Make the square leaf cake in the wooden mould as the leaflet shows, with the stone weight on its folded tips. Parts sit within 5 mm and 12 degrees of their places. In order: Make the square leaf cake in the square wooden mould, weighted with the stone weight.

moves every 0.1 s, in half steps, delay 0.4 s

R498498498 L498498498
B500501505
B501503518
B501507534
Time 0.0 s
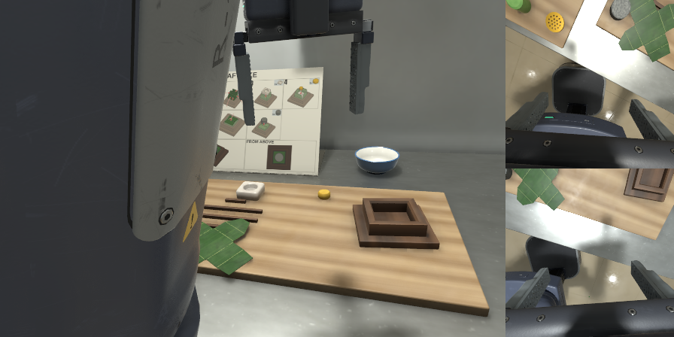C523 R512525343500600500600500507110e496462266 L435539350500600500600500507110e378464299

B501510549
B501512560
B502512565
B502512565
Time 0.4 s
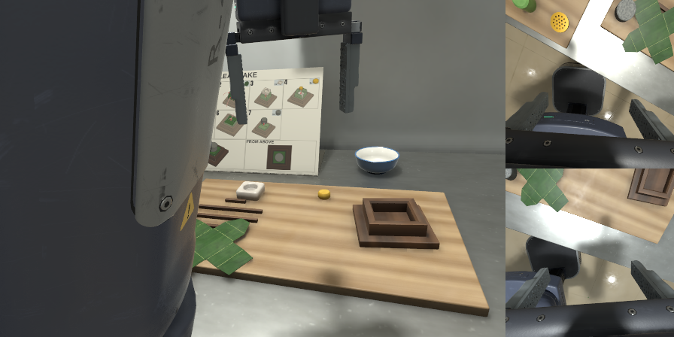C523 R506525348499600500599501512110e494462270 L429539351500600500599500513110e375464296

B502512561
B501510552
B501507538
B501504523
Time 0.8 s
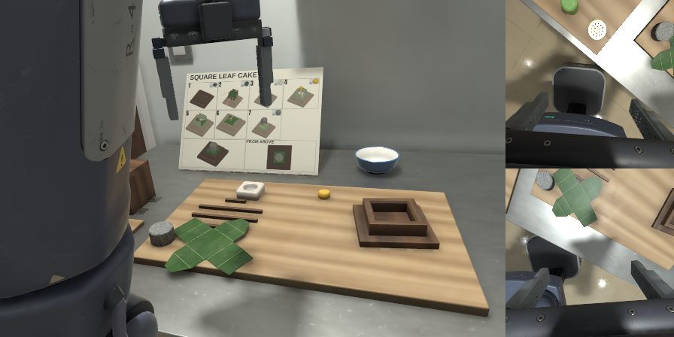C523 R481525362500600500595500531110e485462283 L405539350500600500595500531110e363464287

hold
hold
hold
hold
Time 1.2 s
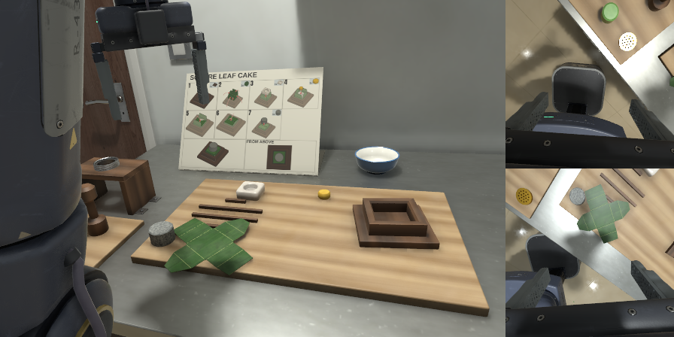C523 R465525368500600500591500542110e478462291 L391539347500600500591500542110e356464279

hold
R509528504500496500460
R520560510500490500460
R526582513500486500460
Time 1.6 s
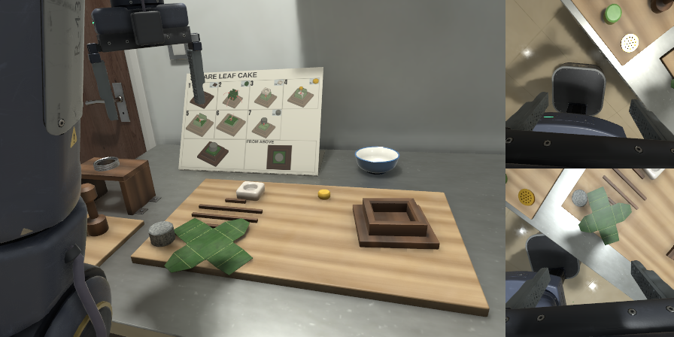C523 R465525368500600500591500542110e478462291 L391539347500600500590500543110e356464279

R530594514500484500500
R530600514502482500470
R529602516502482498500
R528600514502484498500
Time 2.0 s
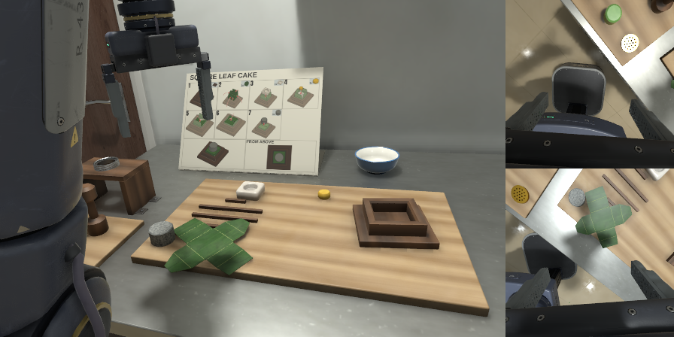C523 R469536370500600500588501548098e478462295 L391539348500600500590500543110e356464279

R526600513500484500500
R520586510500486500500
R513564507502490498500
R508534502502494498500
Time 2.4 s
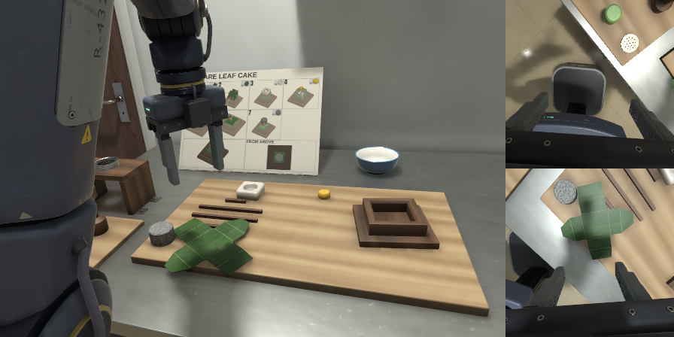C523 R475559374500600500581500559068e479464305 L391539348500600500590500543110e356464279

hold
hold
hold
hold
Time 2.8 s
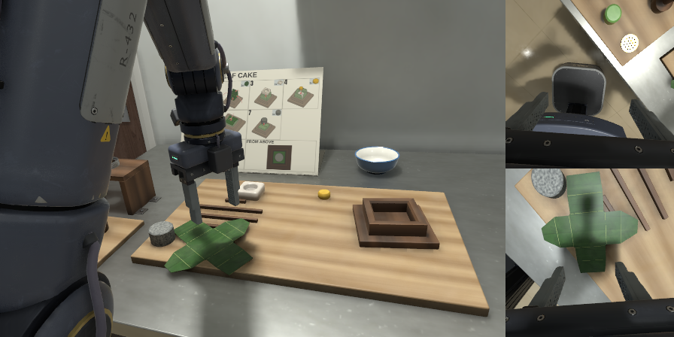C523 R479574376500600500576500565068e481467315 L391539348500600500590500543110e356464279

hold
R499496496
R497496495
hold
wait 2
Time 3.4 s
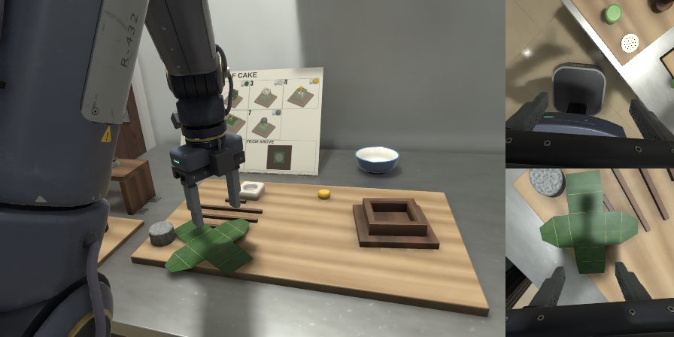C523 R479573376500600500576500565068e481467315 L391539348500600500590500543110e356464279

R500524498
R501550496
R501568496
R503568496
R501558496
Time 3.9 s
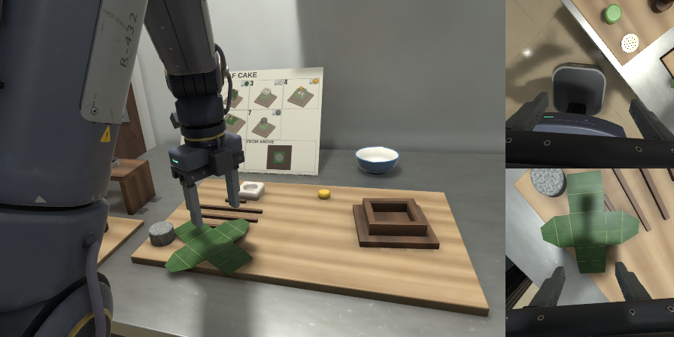C523 R479574376500600500576500565068e481467316 L391539348500600500590500543110e356464279

R498542498502502500500
R498526498
R501516496
R500508498
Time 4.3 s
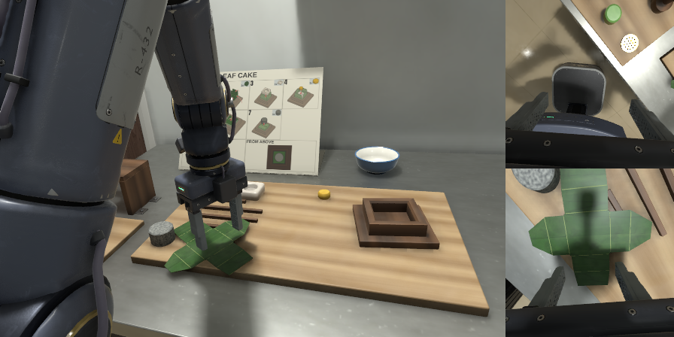C523 R479588376500600500576500565068e483472325 L391539348500600500590500543110e356464279

hold
R498500498500500500491
hold
hold
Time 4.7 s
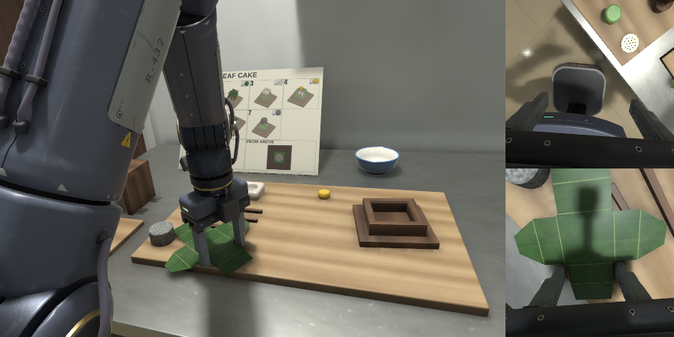C523 R479594376500600500576500565068e484473328 L391539348500600500590500543110e356464279

hold
R498500498
hold
hold
R501480496
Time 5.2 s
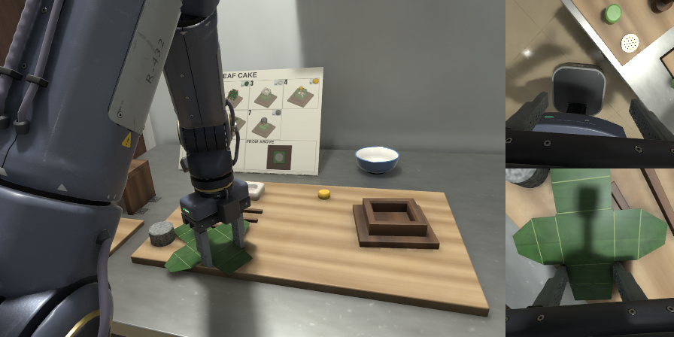C523 R479594376500600500576500565060e484473328 L391539348500600500590500543110e356464279

R503460496
R505444497
R503442496
R500444498
R504456499500498500500
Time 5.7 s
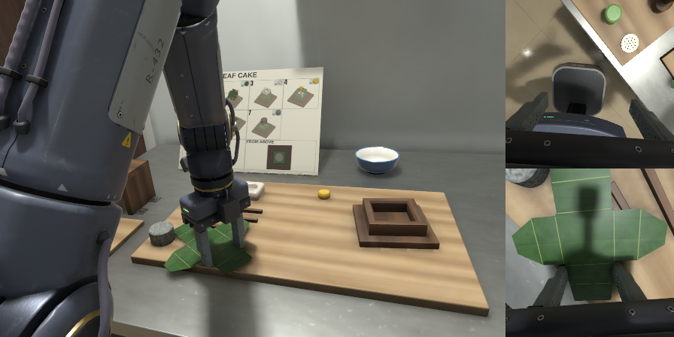C523 R479592376500600500576500565060e483472325 L391539348500600500590500543110e356464279

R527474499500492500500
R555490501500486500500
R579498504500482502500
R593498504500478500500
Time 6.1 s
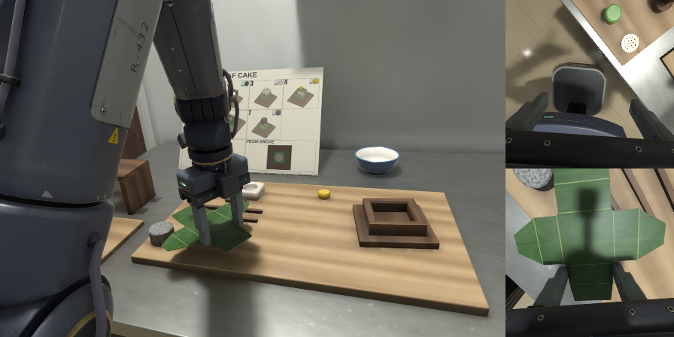C523 R480580376500600500576500565060e482468317 L391539347500600500590500543110e356464279

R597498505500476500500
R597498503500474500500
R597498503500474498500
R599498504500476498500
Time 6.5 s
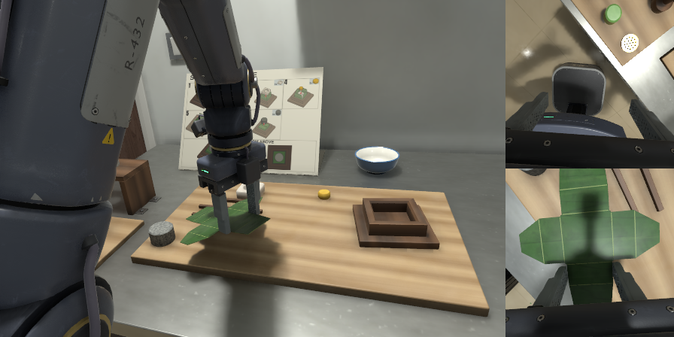C523 R494578377499600500568501573060e484469318 L391539348500600500590500543110e356464279

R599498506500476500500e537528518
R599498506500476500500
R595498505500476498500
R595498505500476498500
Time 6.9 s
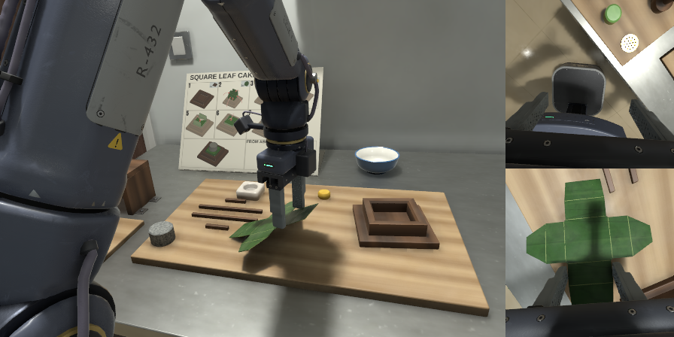C523 R515578378500600500553500585060e489473322 L391539348500600500590500543110e356464279

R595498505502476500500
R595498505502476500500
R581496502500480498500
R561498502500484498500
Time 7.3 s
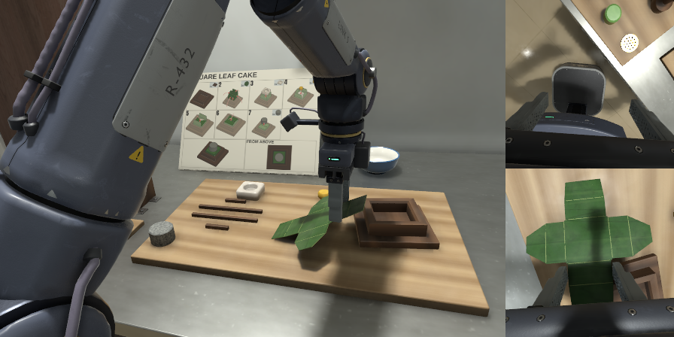C523 R537578380500600499536501593060e498480326 L391539348500600500590500543110e356464279

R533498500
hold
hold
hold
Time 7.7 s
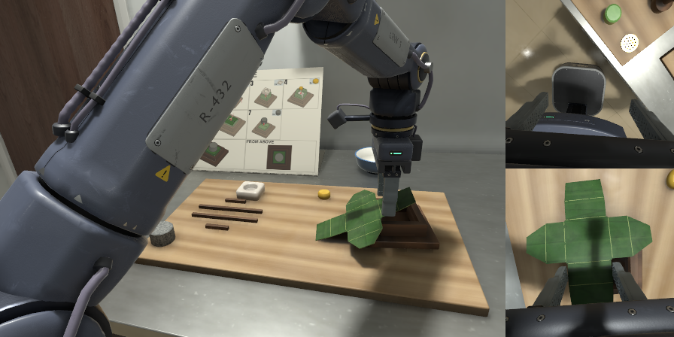C523 R556578381500600499521501598060e506489329 L391539348500600500590500543110e356464279

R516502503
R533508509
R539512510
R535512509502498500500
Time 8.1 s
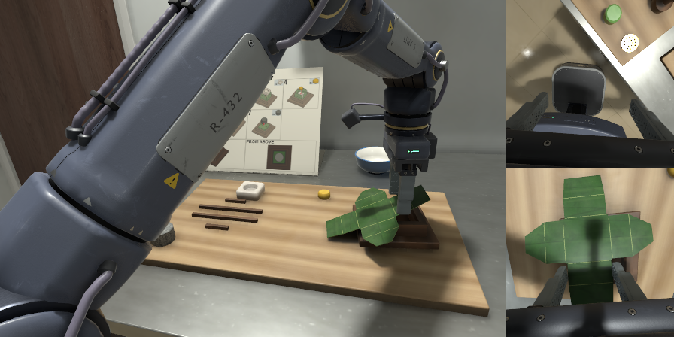C523 R558578381500600500519500598060e507490329 L391539348500600500590500543110e356464279

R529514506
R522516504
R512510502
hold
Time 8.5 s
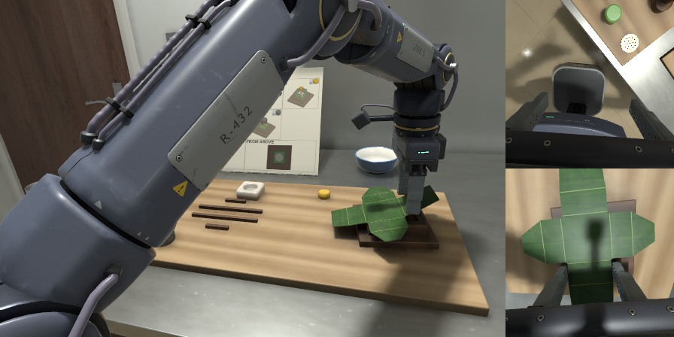C523 R565580383500600500519500598060e511498332 L391539348500600500590500543110e356464279

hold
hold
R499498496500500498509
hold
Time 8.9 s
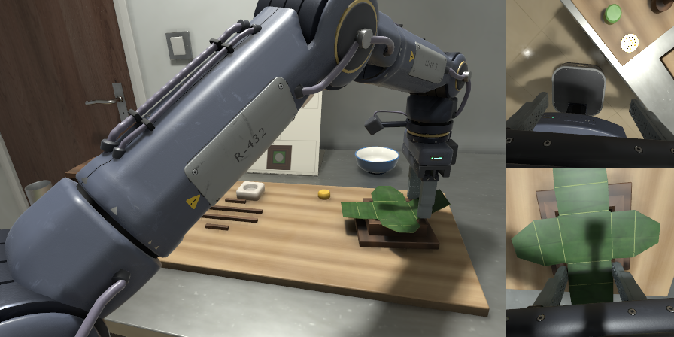C523 R569583385500600500518500598060e513502334 L391539348500600500590500543110e356464279

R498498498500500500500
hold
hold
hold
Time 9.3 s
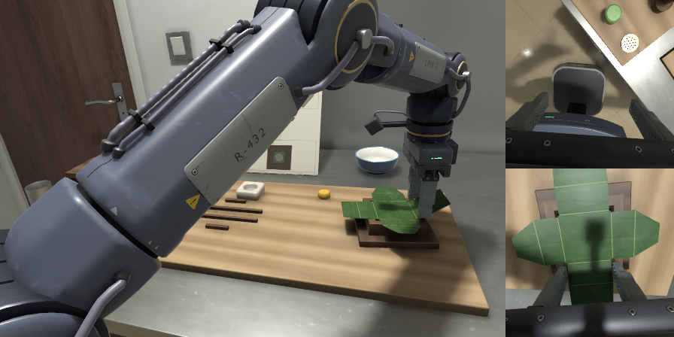C523 R569583384500600500518500598060e513501334 L391539348500600500590500543110e356464279

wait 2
R484488499500500500460
R469482502500500500460
R456486505500500500460
R454498507
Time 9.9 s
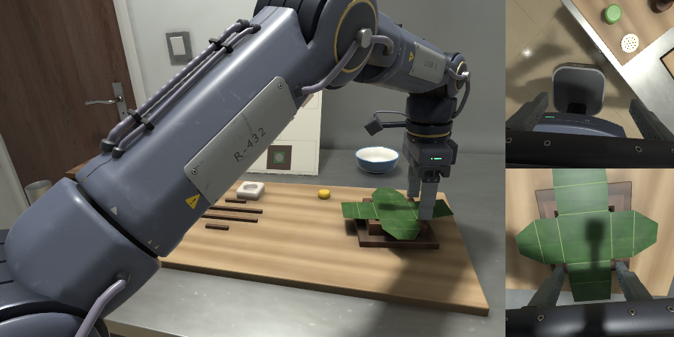C523 R569583384500600500518500598069e513502334 L391539348500600500590500543110e356464279

R464510505500500500465
R480518500
R492522498
R496522497
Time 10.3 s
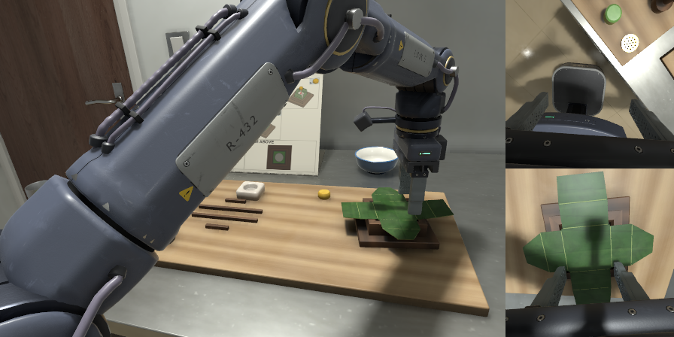C523 R562581386500600500518500598050e509496333 L391539348500600500590500543110e356464279

R498522498
R499524496
R501526496
R500520498
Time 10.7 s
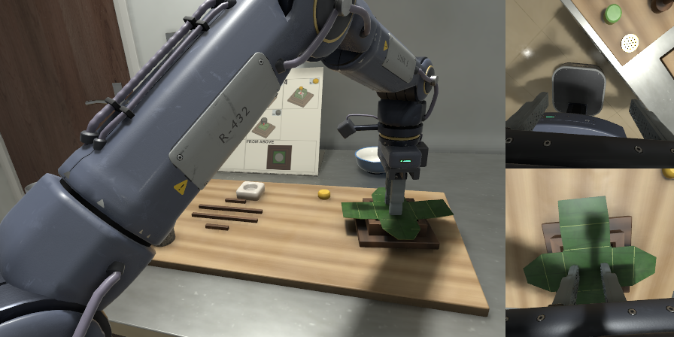C523 R558585386500600500518500598022e509496334 L391539348500600500590500543110e356464279

hold
R499502496
hold
hold
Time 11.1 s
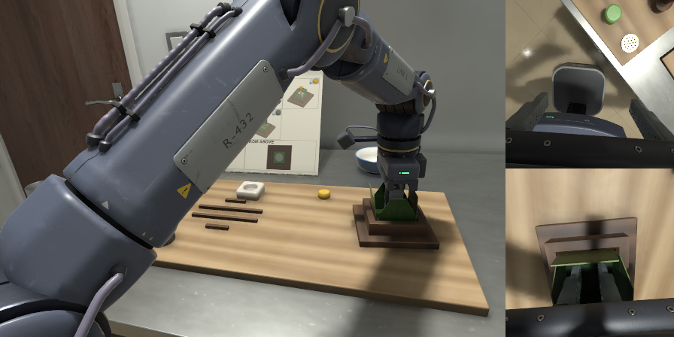C523 R558590387500600500518500598022e510498335 L391539348500600500590500543110e356464279

R499470496
R498434498
R496406501500502500500
R484402507500504500478
R453434529500504500500
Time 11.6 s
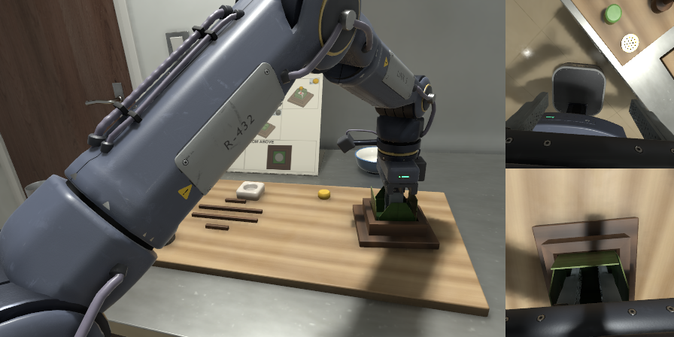C523 R558590386500600500518500598022e509497334 L391539348500600500590500543110e356464279

R425478550500506500500
R408502561500508500500
R406510561500508500500
R411514558500506500500
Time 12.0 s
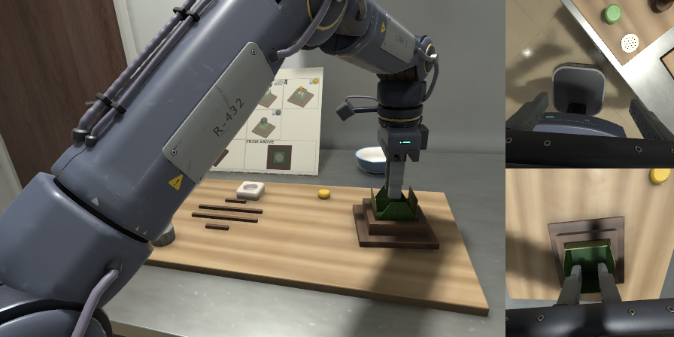C523 R556571388501600500520500598022e504490332 L391539347500600500590500543110e356464279

R411514558500506502500
R409514559500506502500
R410516560500506500500
R410516560502508500500
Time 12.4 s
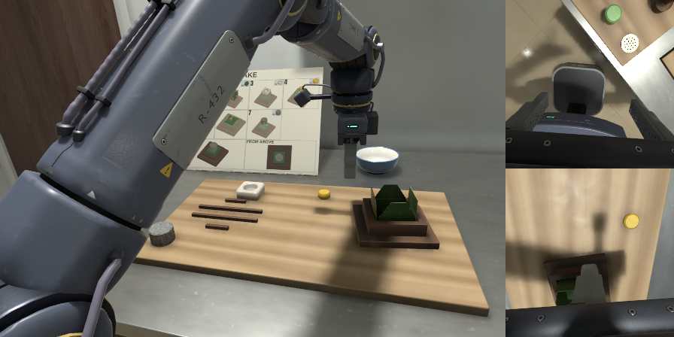C523 R537572402500600500525500597000e498489338 L391539348500600500590500543110e356464279

R411516558502508500500
R409516559500506500500
R413514558500506500500
R425512548500506500500
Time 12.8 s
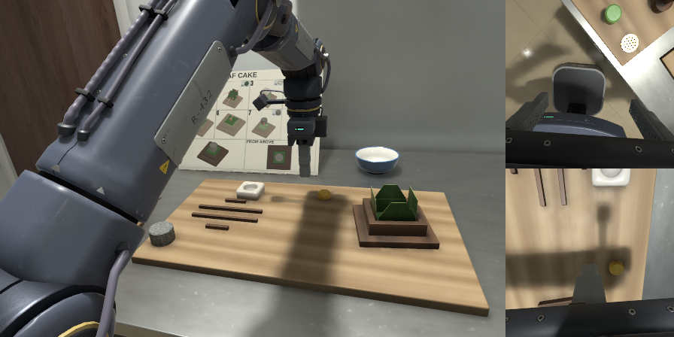C523 R517576415500600499530501595000e491492347 L391539348500600500590500543110e356464279

R442508537502504500500
R465504520
hold
R498498498500500500500
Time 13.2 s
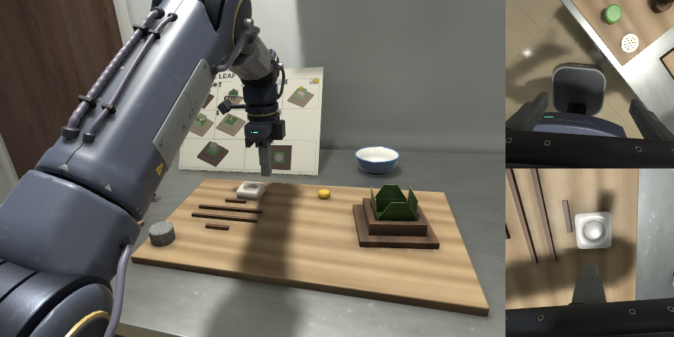C523 R498580429500600499535501594000e484498356 L391539348500600500590500543110e356464279

hold
hold
R501518494
R502536490502502498500
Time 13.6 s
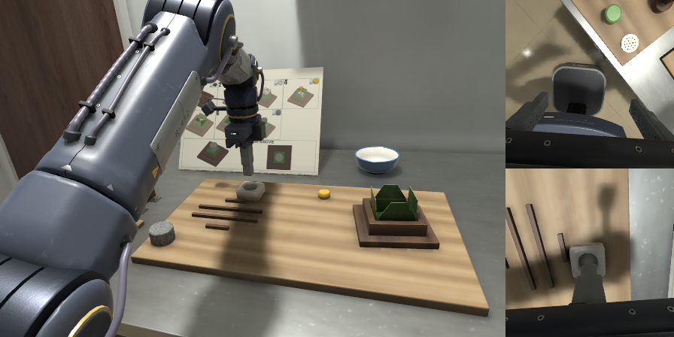C523 R492581433500600500536500593000e481500358 L391539347500600500590500543110e356464279

R502536492
R499522496
R499518496
R500514498500500500510
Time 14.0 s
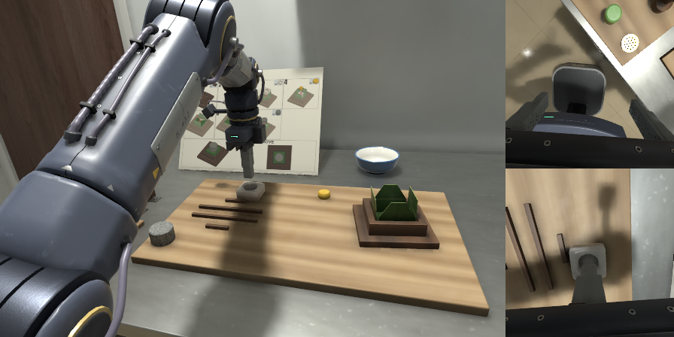C523 R492586432500600500537500593000e482501358 L391539348500600500590500543110e356464279

R500508498
R498504498
hold
hold
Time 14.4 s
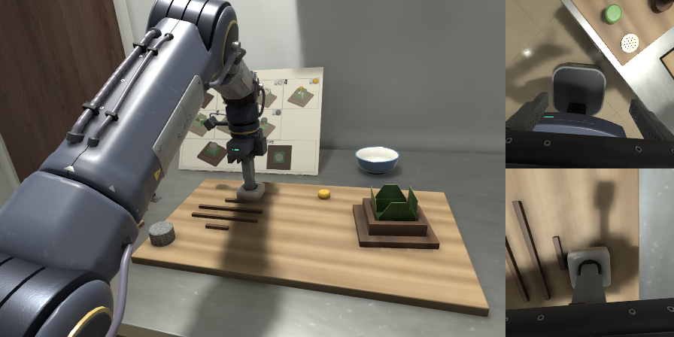C523 R493590432500600500537500593000e482502359 L391539348500600500590500543110e356464279

hold
hold
hold
R498474498
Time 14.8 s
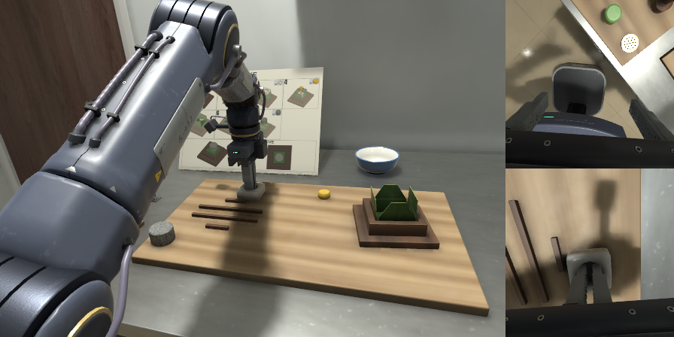C523 R492591432500600500537500593007e482503359 L391539348500600500590500543110e356464279

R501450496500498500500
R515430487500496500500
R534426474500494500500
R557444458500494500500
R574470446500494500500
R584480439500494500500
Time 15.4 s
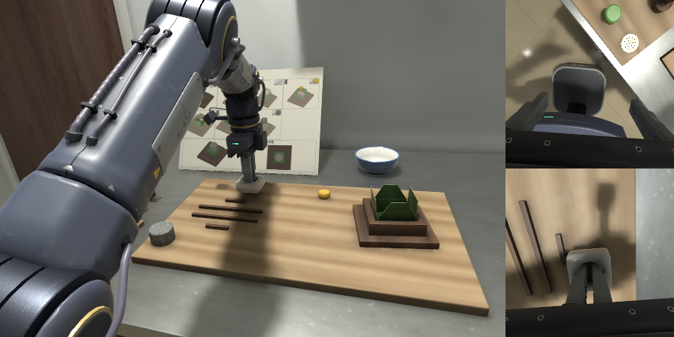C523 R494582431500600500535500594008e482499357 L391539348500600500590500543110e356464279

R584482439500494500500
R586482440500494500500
R584484439500494500500
R584484439500494500500
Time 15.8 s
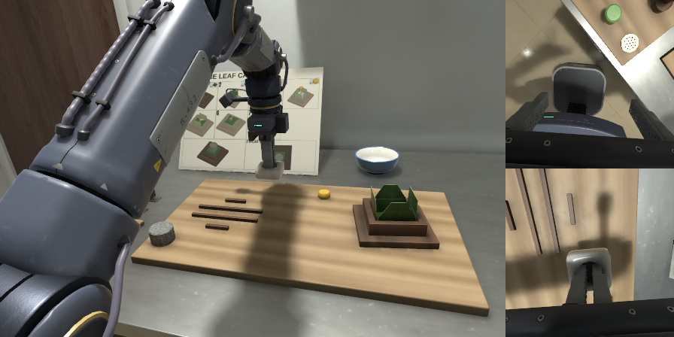C523 R509574420500600500531500595008e489492348 L391539348500600500590500543110e356464279

R586484438500494500500
R584484439500494500500
R583488441500494500500
R586492440500494500500
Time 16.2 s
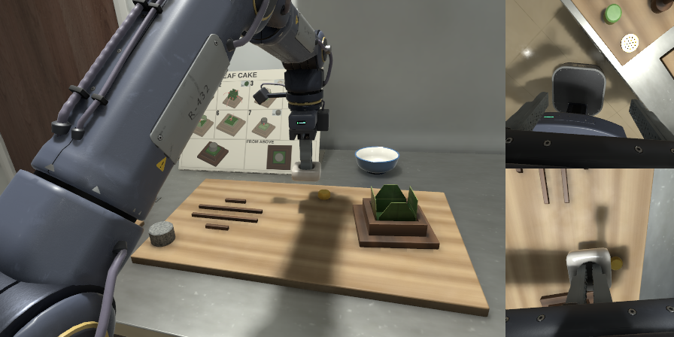C523 R528571407500600500526500596008e495488340 L391539348500600500590500543110e356464279

R584496439500494500500
R572498447500494500500
R553498462
R529498477
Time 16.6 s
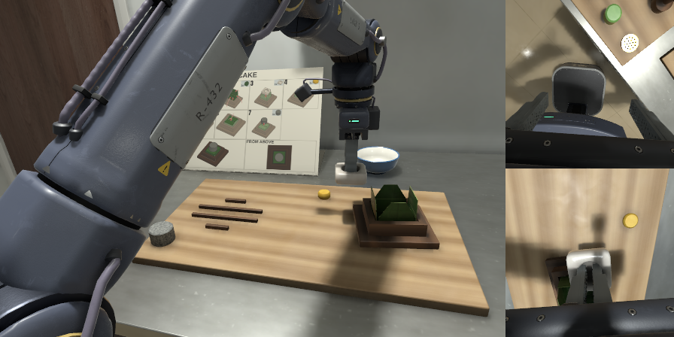C523 R546569395500600500522500598008e501488334 L391539348500600500590500543110e356464279

hold
R498496498500500498500
hold
hold
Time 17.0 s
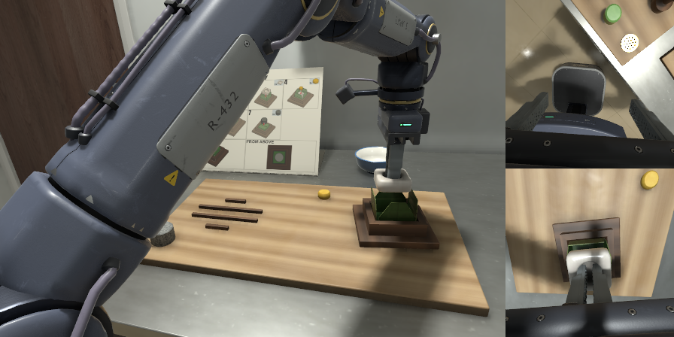C523 R559569386499600500519500598008e506491332 L391539348500600500590500543110e356464279

R498516498
R498534498
R498546498498500500500
R498548498
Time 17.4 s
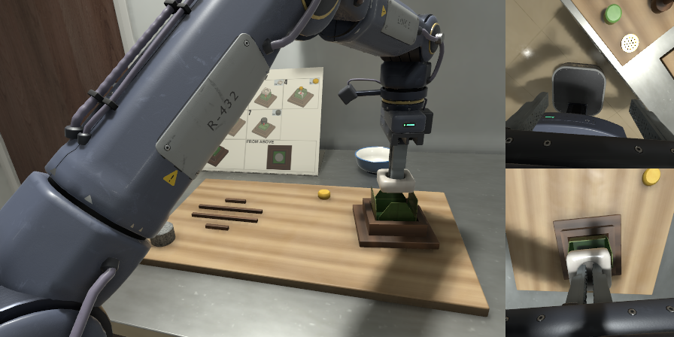C523 R558569386500600500519500598008e506490331 L391539348500600500590500543110e356464279

R498550498
R499548496
R499538496
R498522498
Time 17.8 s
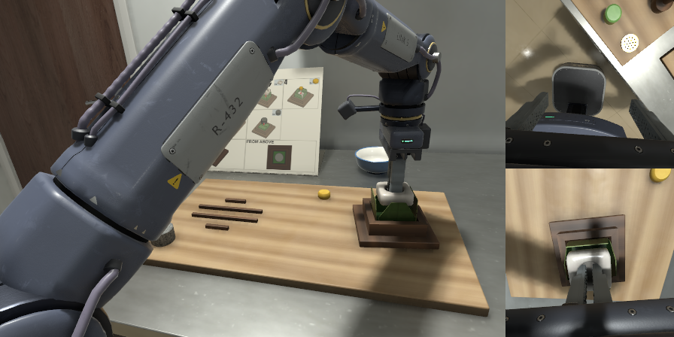C523 R558578387500600499519501598008e507493333 L391539348500600500590500543110e356464279

R498508498
R498500498
hold
R498498498500500500495
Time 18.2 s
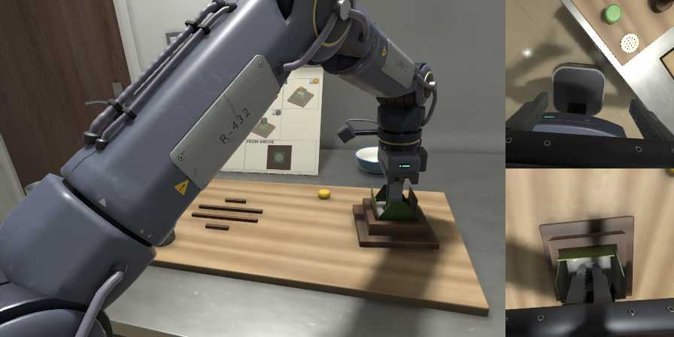C523 R558587386500600499519501598008e509496335 L391539348500600500590500543110e356464279

hold
hold
hold
hold
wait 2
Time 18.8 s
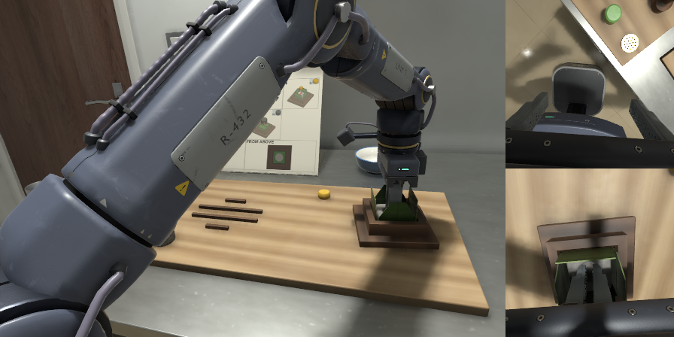C523 R558587386500600499519501598000e509497335 L391539348500600500590500543110e356464279

hold
R500466498502500500500
R498434500
R490418510
R478424526502500500540
R463456550500500500540
R449492571500500500540
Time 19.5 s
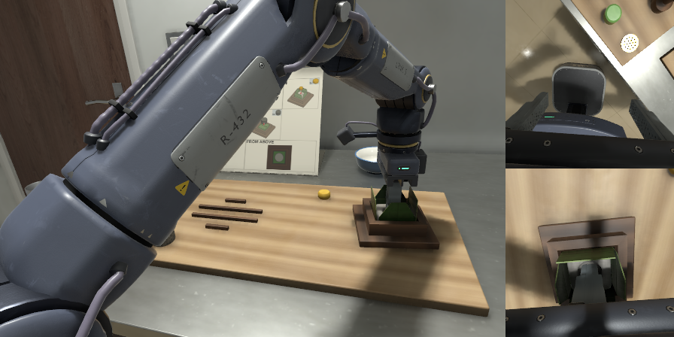C523 R558583386500600500519500598000e507494333 L391539348500600500590500543110e356464279

R441520582500500500540
R441528580500500500540
R441536578500500500534
R447540573
